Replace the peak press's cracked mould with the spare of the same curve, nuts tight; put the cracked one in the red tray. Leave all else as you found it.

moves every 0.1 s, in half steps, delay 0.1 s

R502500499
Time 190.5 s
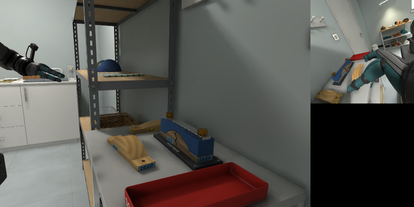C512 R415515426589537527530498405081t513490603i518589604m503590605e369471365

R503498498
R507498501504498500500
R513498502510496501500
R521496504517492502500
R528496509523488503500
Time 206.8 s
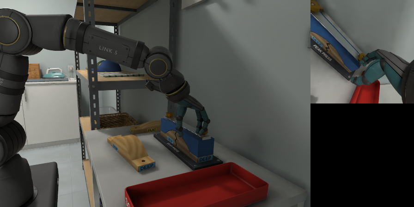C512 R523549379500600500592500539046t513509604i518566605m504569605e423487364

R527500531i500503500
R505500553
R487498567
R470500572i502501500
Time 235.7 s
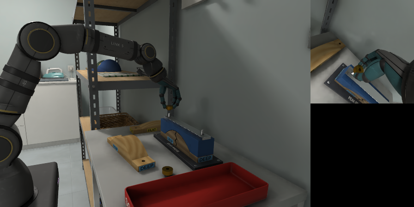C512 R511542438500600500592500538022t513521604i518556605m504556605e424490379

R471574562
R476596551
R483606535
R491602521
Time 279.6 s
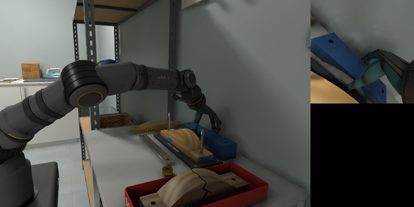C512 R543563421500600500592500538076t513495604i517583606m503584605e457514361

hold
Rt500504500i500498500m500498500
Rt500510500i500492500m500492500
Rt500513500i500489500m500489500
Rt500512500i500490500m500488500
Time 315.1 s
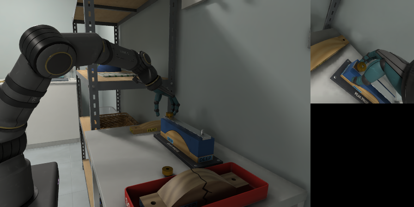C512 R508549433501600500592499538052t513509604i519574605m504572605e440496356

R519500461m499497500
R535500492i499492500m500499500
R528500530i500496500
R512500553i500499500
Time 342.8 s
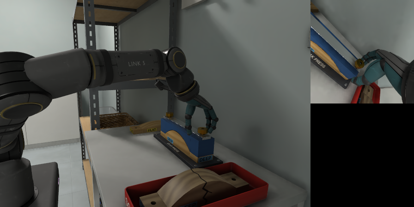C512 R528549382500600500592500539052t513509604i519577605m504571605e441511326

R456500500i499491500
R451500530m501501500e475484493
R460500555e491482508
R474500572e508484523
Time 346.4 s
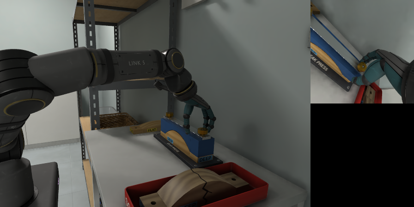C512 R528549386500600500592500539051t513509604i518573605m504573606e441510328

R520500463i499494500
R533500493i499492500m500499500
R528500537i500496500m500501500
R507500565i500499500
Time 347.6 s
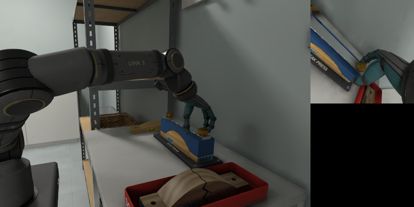C512 R528549386500600500592500539052t513509604i519573605m504573605e441510328

R520500463i499494500m500497500
R533500493i499492500m500499500
R528500533
R510500554i500499500
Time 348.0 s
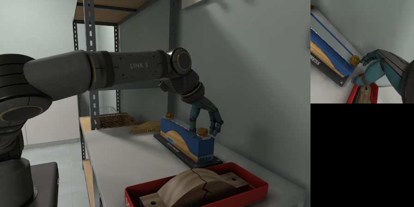C512 R532549381500600500592500538048t512509604i518569605m504569605e442512326

R497498548i500501500
R495498528
hold
hold
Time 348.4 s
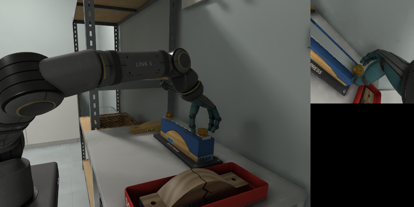C512 R532549388500600500592500538048t512509604i518569605m504569605e444511331

hold
R481500523
R462500538e488486500
R464500522
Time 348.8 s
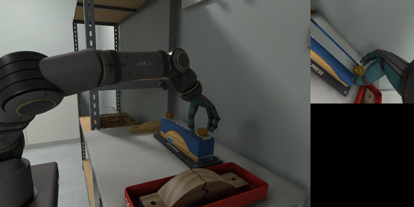C512 R529549391500600500592500538048t513509604i518569605m504569605e444510331

R481500488
R503500457
R513500442
R510500437
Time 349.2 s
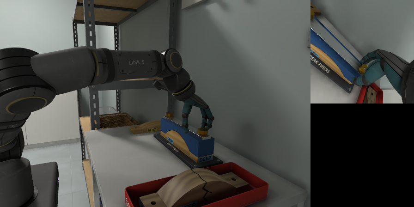C512 R527549388500600500592500538050t512509604i518569605m504573606e442510329

R508500440
R519500464
R534500495i499492501
R530500536
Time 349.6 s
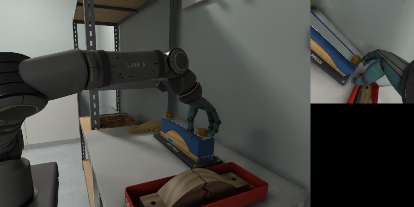C512 R530549380500600500592500538049t512509604i518571605m504569605e440511325

R509500564i500499500
R477500573
R454500561i500501500e489480509
R463500523
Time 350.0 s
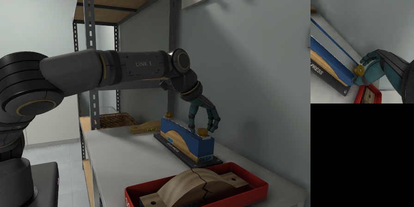C512 R530549390500600500592500538048t512509604i518569605m504569605e444511331

R482498485
R503498457
R511500443
R511500439
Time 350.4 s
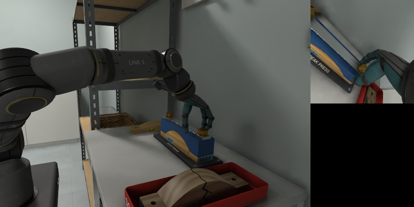C512 R527549388500600500592500538050t513509604i518569606m504573606e442510329

R508500440
R520500463i499494500
R534500495i499492500
R528500537
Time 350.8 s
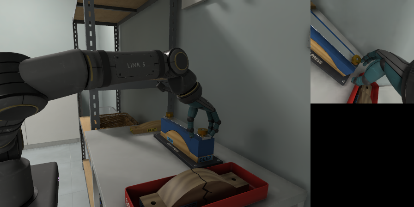C512 R530549380500600500592500538049t512509604i518571605m504569605e440511325

R507502565i500499500
R476500571i500501500
R456500560e489480509
R463498523
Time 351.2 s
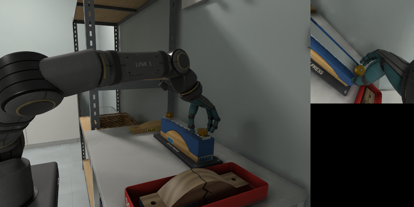C512 R530549390500600500592500538048t512509604i517569605m504569605e444511331

R482498485
R503500457
R513500442
R511500439
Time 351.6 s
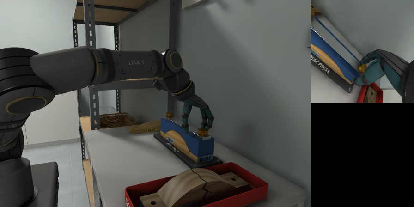C512 R527549388500600500592500538050t512509604i517569605m504573606e442510329

R508500440
R519500461m499496499
R535500492i499491500m500499500
R528500533
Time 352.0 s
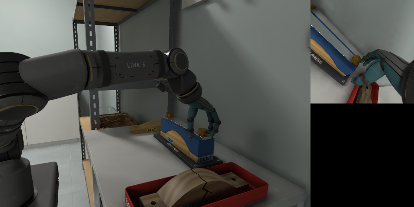C512 R530549380500600500592500538048t512509604i518571605m503569605e440511325

R511500556i500499500m500501500
R497498548i500501500
R495498528
hold
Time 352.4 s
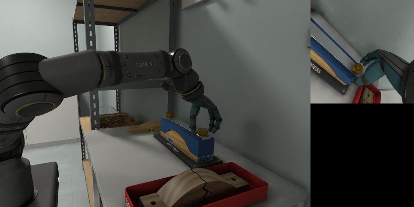C512 R532549387500600500592500538048t512509604i518569605m503570605e444511330

hold
hold
hold
R500500500500470500500t500505500i500495500m500495500
R498500501500438500500e528556480
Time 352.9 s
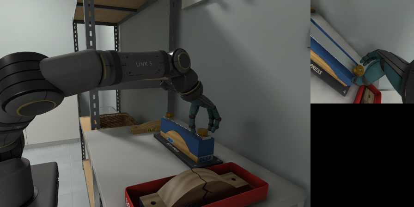C512 R532549388500600500592500538048t512509604i518569605m503570605e445511331

R499500498500408500500t500505500i500495500m500495500
R499500498500398500500t500504500i500495500m500495500
R500500500502408499500t500504500i500495500m500495500
R500502500502426499500t500504500i500495500m500495500
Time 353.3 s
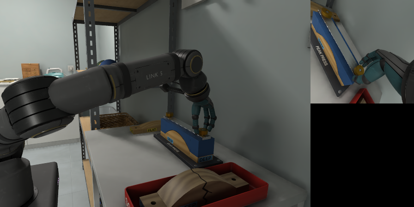C512 R532549388500600500563500578035t513515604i518562605m503563605e452524330

R500502500500454500500t500504500i500495500m500495500
Rt500504500i500495500m500495500
Rt500504500i500495500m500495500
R500498500500502500500t500499500i500495500m500495500
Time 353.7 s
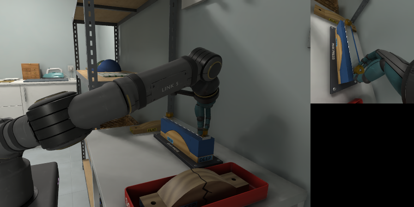C512 R531550388500600500540500592026t513518604i518557605m503557605e455527333

R500498500500516500500t500504499i500497499m500499499
R500498500500534500500t501515496i500491497m500496498
R501498497500554500500t502526492i499486495m500494497
R500498500500570500500t503523493
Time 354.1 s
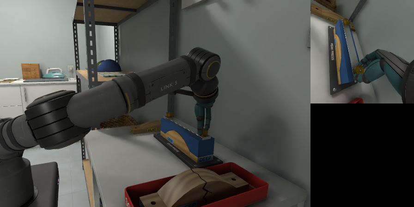C512 R532550388500600500550500587023t512520604i518555605m503556605e453524330

R503498501500578500500t503518495i499489496e461450483
R503498501500580500500t504520494i499487495m501492497
R503498498500572500500t504522493i499486495m501491497
R503498498499560498500t505525492i499485495m501490497
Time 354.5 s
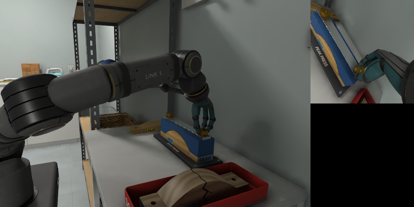C512 R531550388499600500579501562021t511521604i518553605m503556605e448518329

R502498496499540498500t506524491i499486495
Rm500489496
Rt508524492
hold
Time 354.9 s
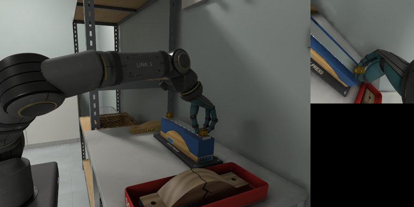C512 R531549389500600500592500539020t509522604i518552605m504557605e445511331

Rt509524492
hold
R503498494500506500500
R503498494500516500500
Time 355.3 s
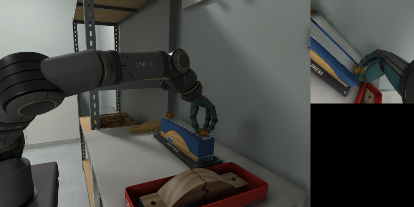C512 R531549389500600500592500539020t510522604i518552605m504557605e445511331

R504498495500530500500t509524491
R502498496500544500500
R502498496500548500500
R502498495500544500500
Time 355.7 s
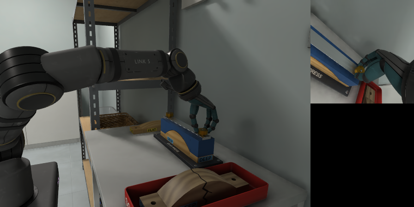C512 R532549389500600500597500526020t512522604i518552605m504556605e444508333

R503498494500534500500
hold
hold
hold
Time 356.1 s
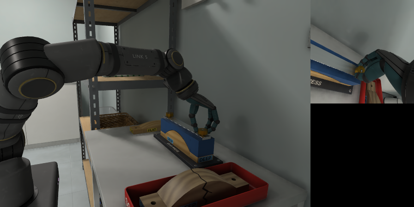C512 R532549389500600501600500506019t512522604i518552605m504557605e443505337

hold
R501498493t507519494i499490496m500491496
R501496493t502506499i499497499m500497499
Rt500499500i500501500m500501500
R501492493t500499500i500501500m500501500
R502488495t500498500i500501500m500501500
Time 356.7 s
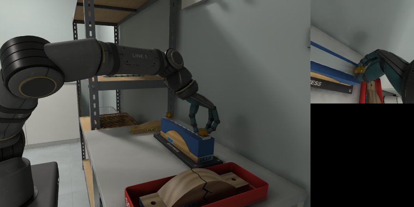C512 R532549389500600501600500505023t511521604i519554605m504558605e443504338

R500478496t500498500i500501500m500502500
R490462499503498501500t500495500i499506500m500505500e494500494
R475446500511494503500t501490500i499513500m500510500
R451438503524486505500t501486500i499518500m500514500
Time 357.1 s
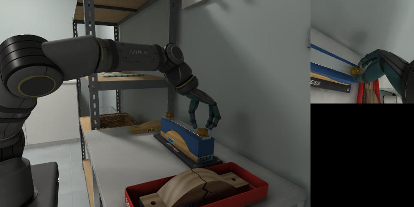C512 R531545388500600501600500505030t511517604i519558605m504562606e442504338

R428438502537478509500t501485500i499517500m499514500
R406440505547470510500
R395442505553468512500
R393442506553466512500t500498500e456552410
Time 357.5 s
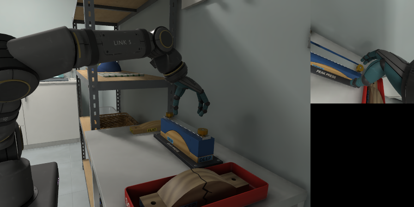C512 R516534390492596525598502520063t512501604i518577605m503577606e433506324

R399446504550468511500e465562419
R419456502542474509500
R442468503530480508500
R467482503517488506500
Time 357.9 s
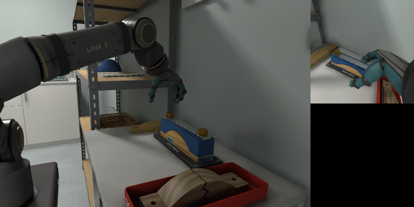C512 R501526391482587546593500536064t512501604i518578605m503578606e428515313

hold
hold
hold
hold
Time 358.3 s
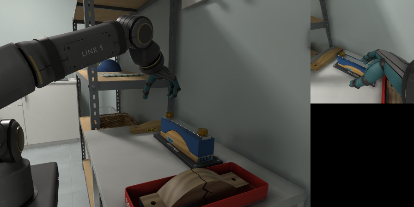C512 R499525391480585549592500538064t512501604i518578605m503578606e428516312

hold
hold
hold
hold
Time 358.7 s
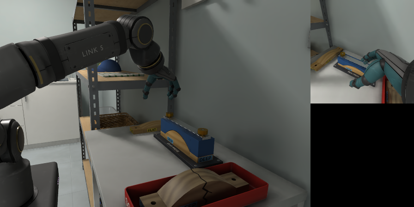C512 R499525391480585549592500538064t512501604i518578605m503578606e428516312

hold
hold
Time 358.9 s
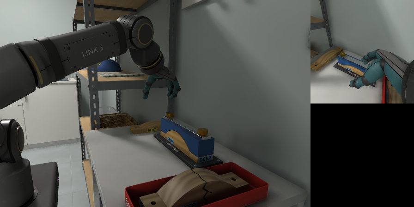C512 R499525391480585549592500538064t512501604i518578605m503578606e428516312

R500500500
done
